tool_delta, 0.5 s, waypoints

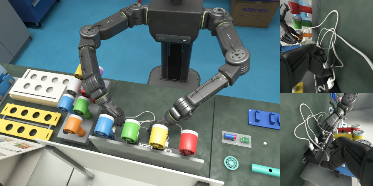R -185 795 354, -16 77 -62, 97 0 -25, 4, tips 15 27 90, 15 52 92, 6 36 62, -8 34 55, -18 33 50. L -15 880 326, -16 76 -62, 97 0 -24, 7, tips 15 -25 91, 15 -53 92, 5 -37 62, -8 -34 55, -18 -33 50. Base. Camera 1701, -8 83 54, 99 10 0

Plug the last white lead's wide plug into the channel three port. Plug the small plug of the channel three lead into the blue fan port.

R495500505500500500496t500503500i500494500m500500500r500500499l499500500 L495500505500500500493t500496500i500504500m500500500r500500500l500500500 B500500500
